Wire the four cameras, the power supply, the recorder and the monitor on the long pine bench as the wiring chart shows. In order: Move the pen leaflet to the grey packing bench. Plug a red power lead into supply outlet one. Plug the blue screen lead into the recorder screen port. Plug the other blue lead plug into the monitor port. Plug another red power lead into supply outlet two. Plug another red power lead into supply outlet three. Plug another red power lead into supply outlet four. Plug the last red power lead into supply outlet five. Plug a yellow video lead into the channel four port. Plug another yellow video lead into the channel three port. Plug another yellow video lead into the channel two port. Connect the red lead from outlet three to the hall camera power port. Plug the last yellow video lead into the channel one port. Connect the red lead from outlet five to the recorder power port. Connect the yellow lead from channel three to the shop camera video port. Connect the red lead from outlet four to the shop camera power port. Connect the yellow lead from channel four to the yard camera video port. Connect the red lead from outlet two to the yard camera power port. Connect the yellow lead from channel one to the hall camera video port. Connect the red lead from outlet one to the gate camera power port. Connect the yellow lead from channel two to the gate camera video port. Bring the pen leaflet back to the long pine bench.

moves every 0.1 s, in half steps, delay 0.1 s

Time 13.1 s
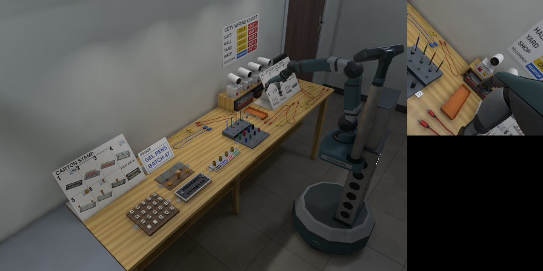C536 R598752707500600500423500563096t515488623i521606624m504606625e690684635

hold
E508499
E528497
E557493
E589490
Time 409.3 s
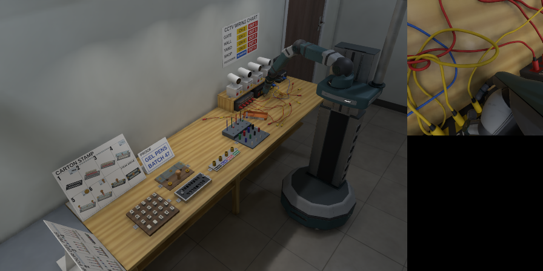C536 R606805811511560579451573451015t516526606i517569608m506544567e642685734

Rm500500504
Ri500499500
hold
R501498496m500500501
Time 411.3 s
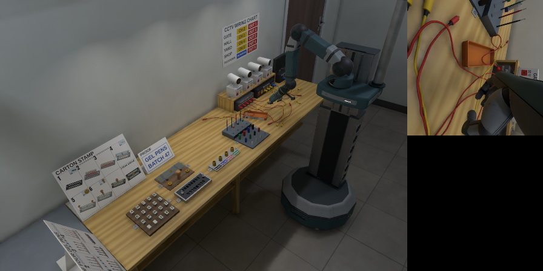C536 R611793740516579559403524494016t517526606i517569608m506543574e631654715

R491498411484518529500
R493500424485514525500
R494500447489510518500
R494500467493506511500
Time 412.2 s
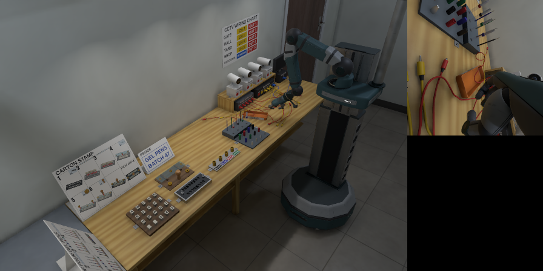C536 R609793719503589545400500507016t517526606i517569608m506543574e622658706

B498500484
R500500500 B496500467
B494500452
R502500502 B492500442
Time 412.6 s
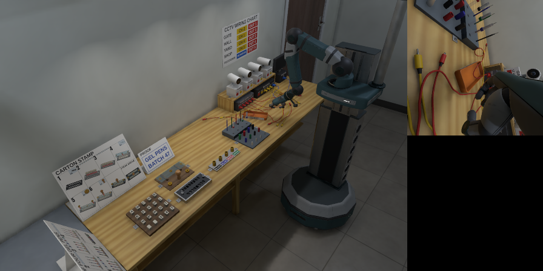C536 R613793726506589545401500513016t517526606i517569608m506543574e626658714

B492501434
B491501430
B491501432
B492501438
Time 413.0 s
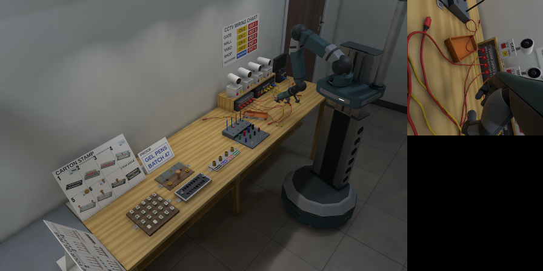C536 R626793742514589543405500531016t517526606i517569608m506543574e636658726

B493500446
B495500458
B497500473
R500500498 B498500489
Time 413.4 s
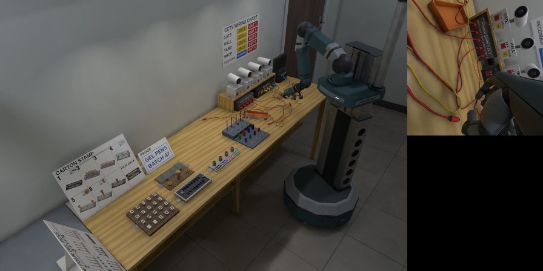C536 R641793754521589540411500546016t517526606i517569608m506543574e648658737

R498500498
hold
hold
hold
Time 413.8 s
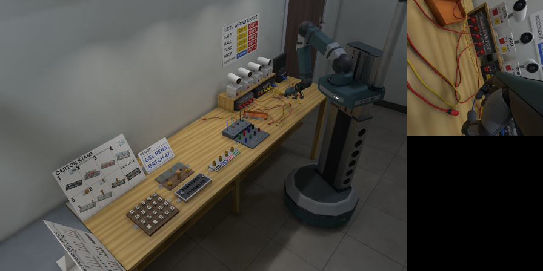C536 R642793755522589540412500547016t517526606i517569608m506543574e649658738

R498500498
R496500499500498500500
R496502499
R496502499
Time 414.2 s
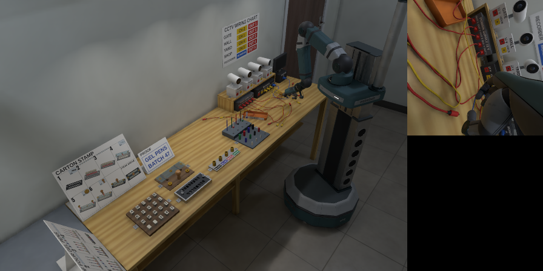C536 R642793755521589540412500547016t517526606i517569608m506543574e649658738

R498500498
hold
hold
R505512507500502500500t500499500
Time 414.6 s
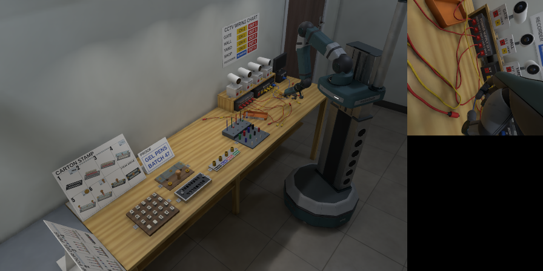C536 R641794755521589540411500546016t517526606i517569608m506543574e649658738

R511528518500506500500
R519552529500508500500
R522570533500510500500
R516566524500508500500
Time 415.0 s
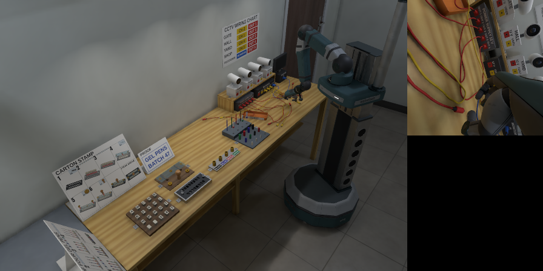C536 R644802760523589539414500551016t517525606i517569608m506543574e650664742

R508548511
R502530502
R500516500
R500508500
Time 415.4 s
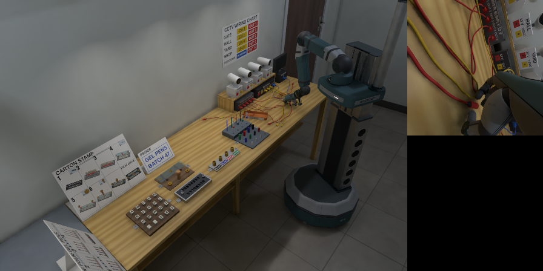C536 R646811762524589539415500553016t517525606i517569608m506543574e651676746

R500506500
hold
hold
R500506500t501505500i500496501
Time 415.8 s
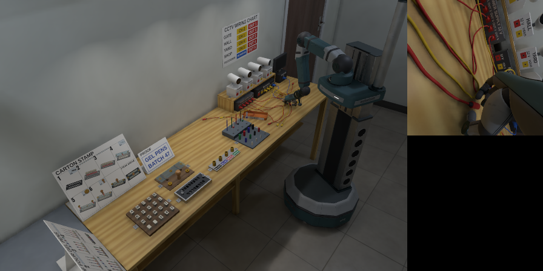C536 R646812762524589539415500553016t517525606i517568607m506543574e651677746

hold
hold
R504508497i500496500
Rt500501500i500495500
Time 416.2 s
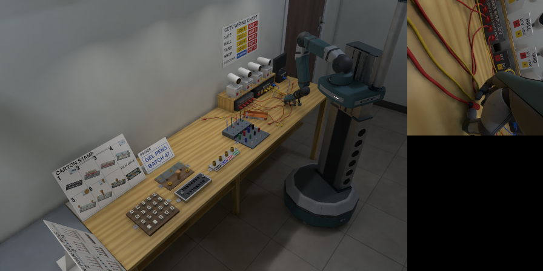C536 R645812762523589539415499553010t517529606i517566607m506543574e651677746

Rt500502500i500500501
Rt500502500
Rt500503500i500501500
Rt500503500
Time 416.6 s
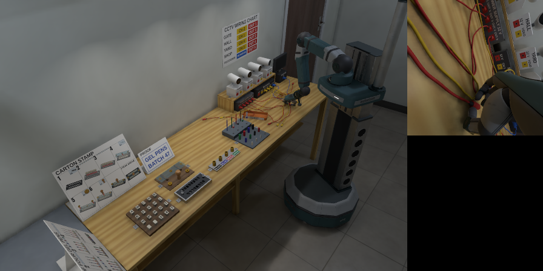C536 R645812762523589539415499553009t517531606i517566607m506543574e651677746

hold
Rt500502500i500501501
hold
Rt500498499i500499500
Rt500500499i500497500m500500497
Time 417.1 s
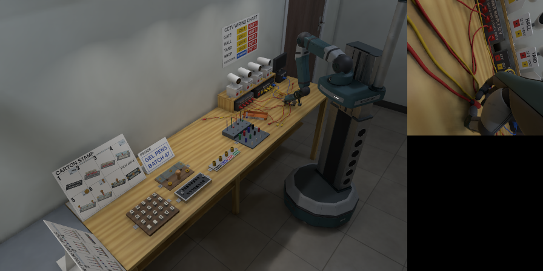C536 R645812762523589539415499553006t517534606i517567607m506543574e651677746

Rt501502498i501495499
Rm500500497
Rt500502501i500501501m500500502
hold
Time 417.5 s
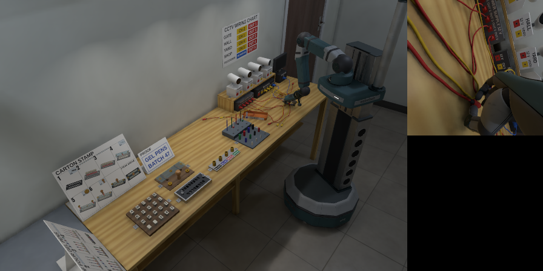C536 R645812762523589539415499553005t518535605i518566606m506543571e651677746

hold
R504506499i500501502
Rt500501500
hold
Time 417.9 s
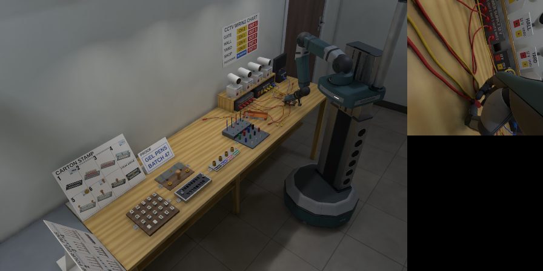C536 R645812762523589539415499553004t518536606i517567606m506543574e651677746

Rt500497500i500500501
Rt500499499i500498500m500500499
Rt500501500i500496501m500500501
R500500500500500500500
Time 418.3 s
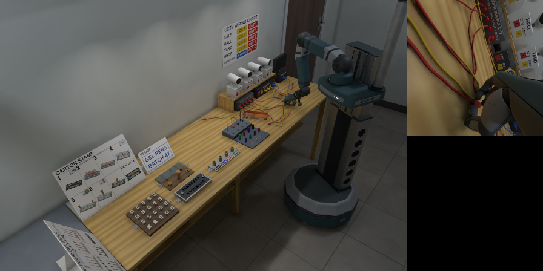C536 R645812762523589539415499553005t518535606i517567606m506543573e651677746

Ri500501502m500500501
hold
Rt500497500i500499500
Rt501499499i501496499m500500498
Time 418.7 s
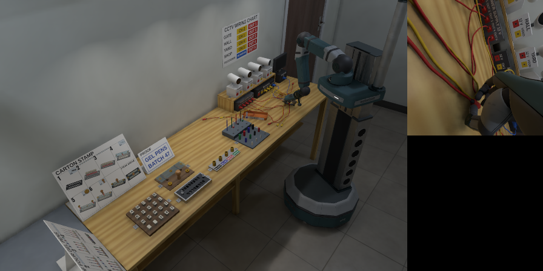C536 R645812762523589539415499553003t517536606i517566607m506543574e651677746

Rt501502498i501494498m500500497
R500500500500500500500i501494498m500500497
Rt500503498m500500497
Rt500502499m500500497
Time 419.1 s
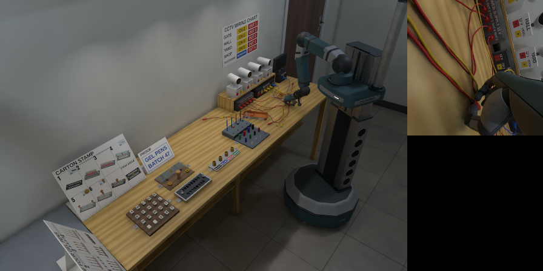C536 R645812762523589539415498553001t518536605i518562606m506543572e651677746

Rt500502499i500497499m500500497
hold
Rt500499500i500499500m500499500
Rt499493502i499504501m500500504
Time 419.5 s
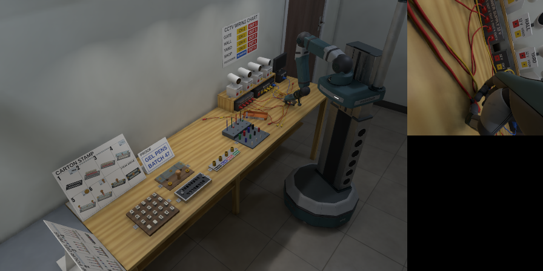C536 R645812762523589539415499553000t518537605i518561606m506543568e651677746

Rt499490502i499507501m500501506
Rt499491501i499508501m500502504
Rt500494501i499506501m500500502
Rt500497500i499504501m500500501
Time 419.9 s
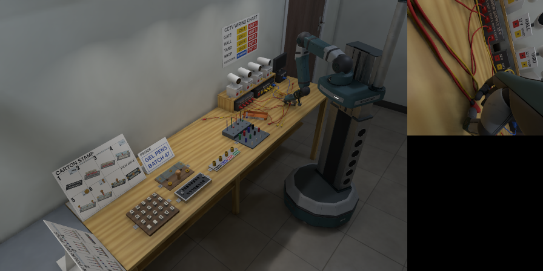C536 R645812762523589539415499553012t517528606i517567607m506544573e651677746

hold
hold
hold
R500498500
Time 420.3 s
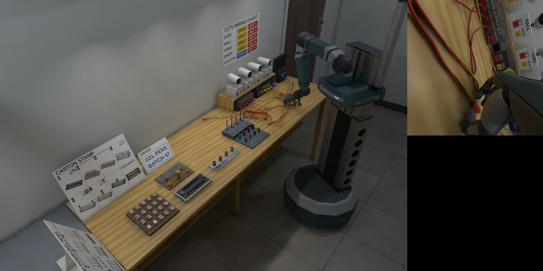C536 R645812762523589539415499553016t517526606i517570608m506544574e651677746

R502482498500498498500
R501462492497496496500i500500501
R493436481498494498500i500498500
R486420474500492500500
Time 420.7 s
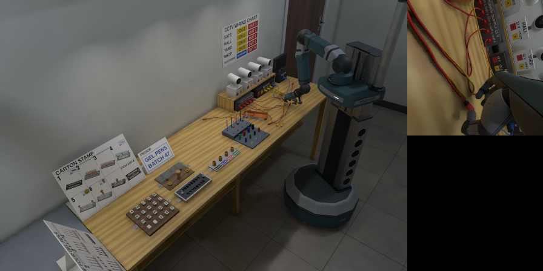C536 R645806761524589539414500552017t517525606i517570608m506544574e651672745

R484434476500492500500
R489460484
R495482493500498500500
hold
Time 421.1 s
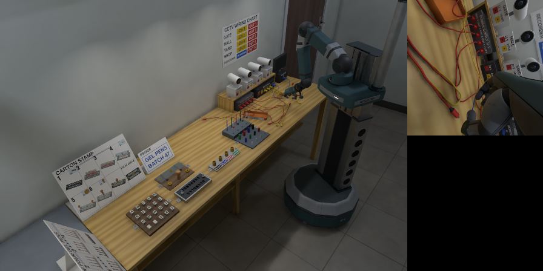C536 R642794757522589540412500548016t517525606i517569608m506544574e650659739

hold
R503512508496506503500i500499499
R509528517494512503500t500502500i501497499m500500499
R513552528493516505500t499500500i500499500m499500500
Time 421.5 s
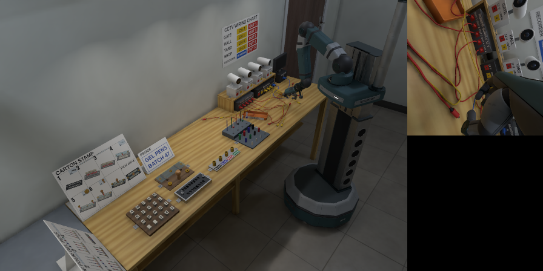C536 R643795757522590538414500550015t517526606i517568608m506544574e650659739

R515572532491520506500t500502499i500498499m500500499
R512566522493516505500t500501500i500500501m500500501
R506550511496508503500
R503530504
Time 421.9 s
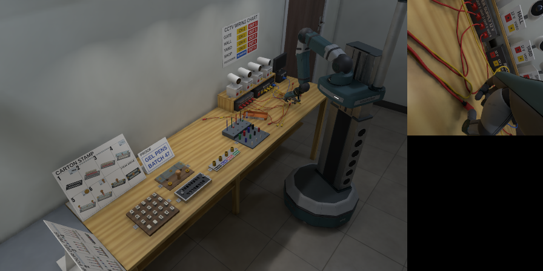C536 R645810763523593530420500560013t517527606i517567608m506544574e652673745

R500516500
R500508500i500500499
R500504500
hold
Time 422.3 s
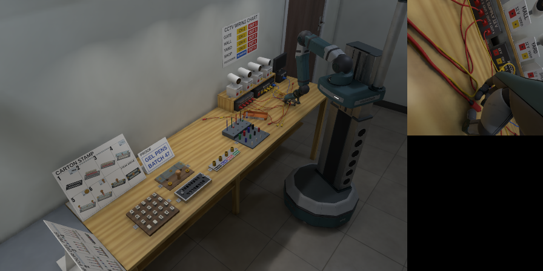C536 R645812763523593530420500560013t517527606i518567607m506544574e652675746

R500502498
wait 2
Rt500505500i500496501
hold
Ri500496501
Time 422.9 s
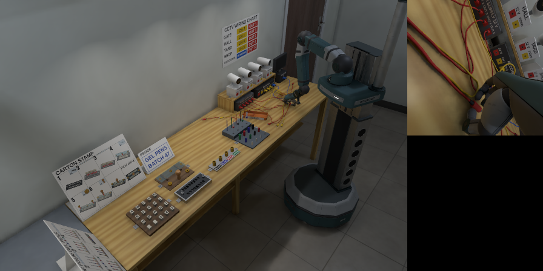C536 R645812763523593530420500560010t517529606i517566607m506544574e652675746

Ri501495500
Ri501495500
Rt501501500i501495500
Rt500502500i500496500
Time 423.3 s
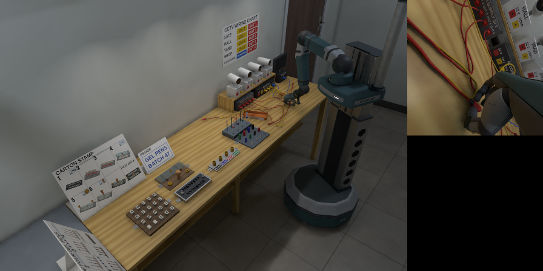C536 R645812763522593530420500560004t517533606i518560607m506544574e652675746

Rt500503500i500496501
Rt500499500i500499500
Rt501502499i501497499m500500499
Rt501505497i501495497m500500497
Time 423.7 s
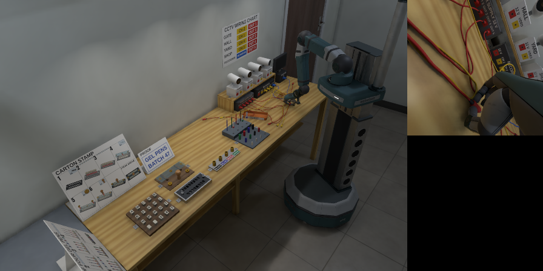C536 R645812763522593530420500560003t517533607i518559608m506544574e652675746

Rt501506497i501494497
Rm500500497
Rm500500497
Ri501495498m500500497
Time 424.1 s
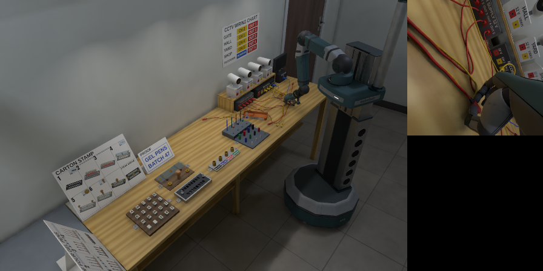C536 R645812763523593530420500560001t518535605i518558607m506544571e652675746

Rm500500497
Ri501494498m500500497
R502502500498502500500
R502502502493512507500m500500497
R502502502486522512500
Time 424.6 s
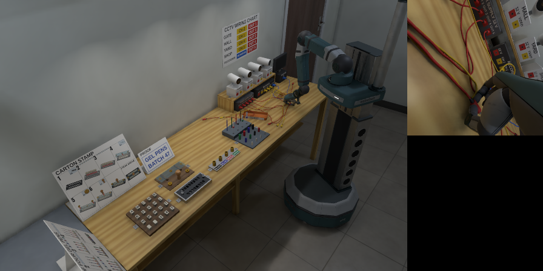C536 R645812763522593529420500561001t518535605i518558607m506544567e652675746

R502502502482528515500t500505499m500500497
R502502502484526515500
R502502502491516510500
Rt500505498m500501499
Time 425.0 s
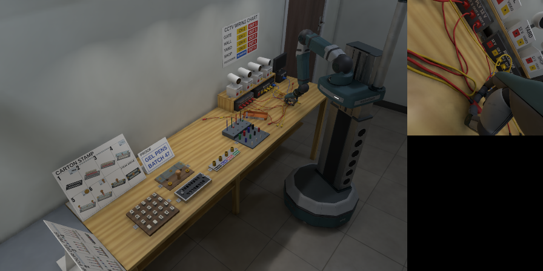C536 R645813762516598515434500575001t518535606i518557608m506544564e654673746

hold
hold
hold
hold
hold
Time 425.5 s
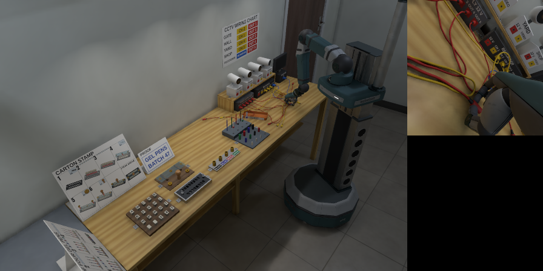C536 R645813762516598514435500576001t518535606i518557608m506545563e654673746

R500500500t501509496i502491495m500500501
R498484500500498498500t502514493i503486492
R494464501499494496500t501513493i502487492
R478442502499484492500t501508496i502490495m500500499
R460428501499472484500t500506498i501493496
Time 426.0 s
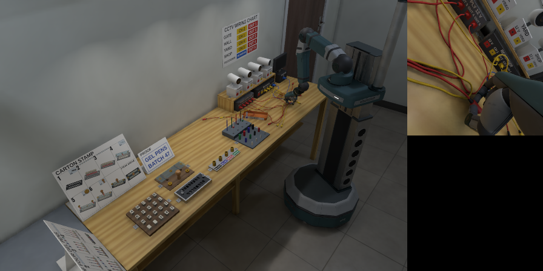C536 R645809762517598514433501574000t518536605i519557608m506545564e654669745

R445430501499460480500i498493496
R437442500498454476500t501506497i499492495
R433452501500452474500t501508496i501490494
R429458500500450476500t501510495i502489493
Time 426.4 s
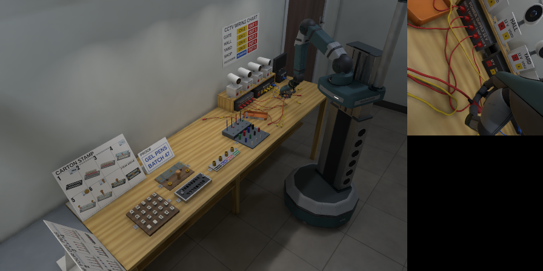C536 R634795763526594520416512553000t518536606i518557608m506545563e650652735

R425464500500448476500t501509496i502491494
R425468498500448476500t501510495i502489493
R425472498500448476500t501512494i502488492
R425474498500446476500t501513493i503487491
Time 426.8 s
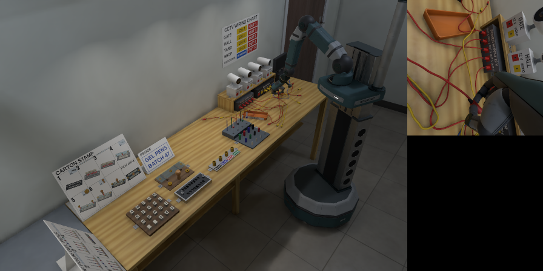C536 R619786763534589532406529518000t518536606i518557608m506545563e644645726

R423476499500448478500t501514492i502485490
R421478501501448480500
R419480503501448480500t503513493
R418484506501448480500
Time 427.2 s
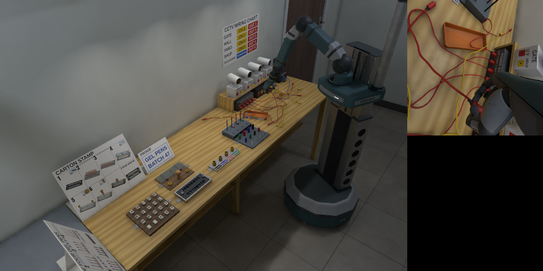C536 R603781764533582546413545481000t517536605i520557608m506545563e638645721

R416488510499452482500
R416494516499454484500
R419502524500462488500
R429510526498472490500
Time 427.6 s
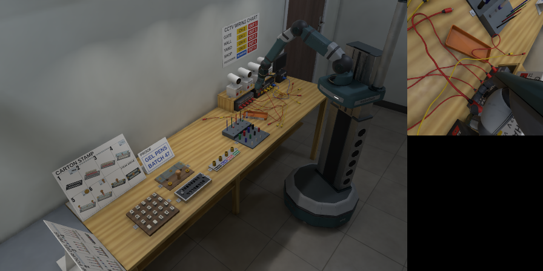C536 R585778767525578557433557452000t517536605i520557608m506545563e631651718

R451514522499484494500
R470512517
R488506510
Rt503512494i502486491
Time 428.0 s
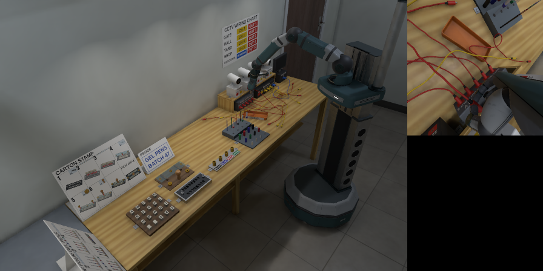C536 R573780772521577560444560443000t517536605i520557608m506545563e626661720

R500500500t503508497i501490494
Rt503505498i501493495
hold
hold
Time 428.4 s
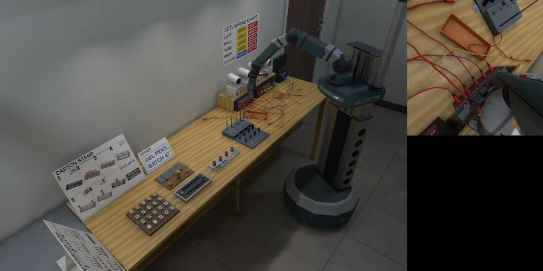C536 R573781772521577560443559443000t519536606i519557608m506545563e626662720

Rt500506498
hold
R493498505
R486496512
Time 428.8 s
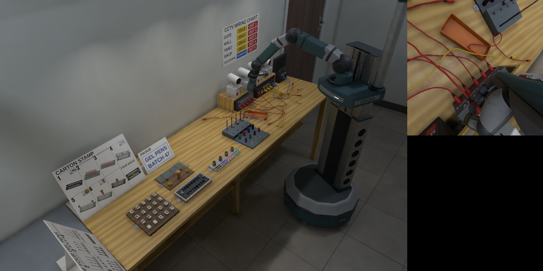C536 R573781772520577560443559443001t520535606i519557608m506545563e626662720

R486496512
R488498512
R489500510
R491500510
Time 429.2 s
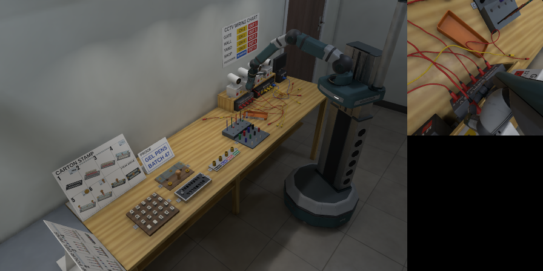C536 R570780775521577560443559443001t520535606i519557608m506545563e626664721

R493500505
Rt500507497i501492496
Rt499509496i501491495
Rt500510495i502490494
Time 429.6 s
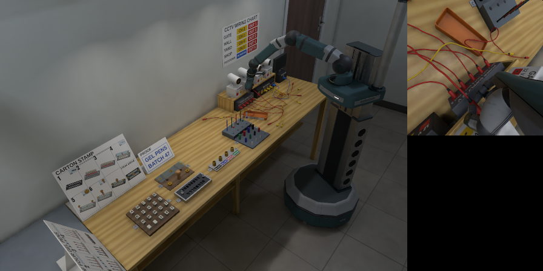C536 R569780776521577560443559443001t520535606i519557608m506545563e625666721

Rt500512494i502488493
Rt500513493i502487492
R500500500i500487491
R500500500t499511494i498489493
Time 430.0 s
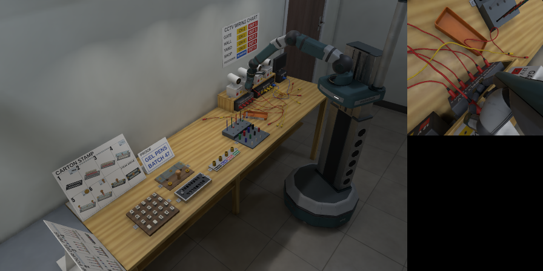C536 R568780776520577560443559443000t520535606i523556608m506545563e625666721

R498496502t500509495i500491494
R498490502t500508496i502492495
R498490502t500507497
Rt500506497i501492495
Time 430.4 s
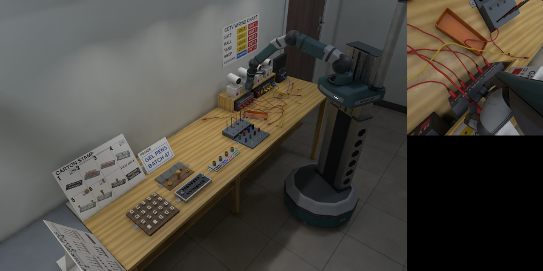C536 R569779776521577560443560443000t519536606i519557608m506545563e625665721

Ri500493495
Rt500505497
R498496502i501493496
Rt500505498
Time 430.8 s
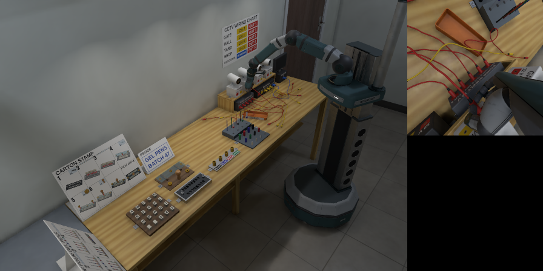C536 R569779776521577560443560443001t519535606i518558608m506545563e625665721

hold
Rt500507497i502491495m500500501
R495496507t501513493i503486491
R491494510t502516491i504484489
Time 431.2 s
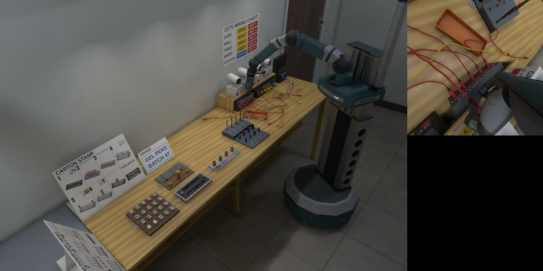C536 R569779776521577560443560443001t519535606i518557608m506545563e625665721

R489494510
R490496512i503483488
R492494512m500500499
R491492510t500515492
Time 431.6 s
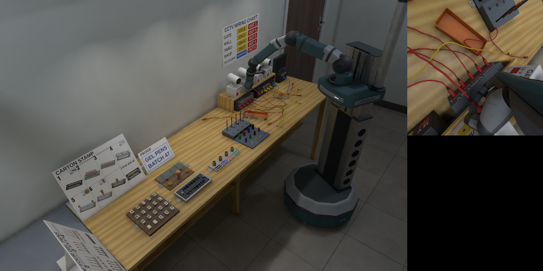C536 R568779777521577560444560443000t520536606i518558608m506545563e625666721

hold
R491492510
hold
R489492510
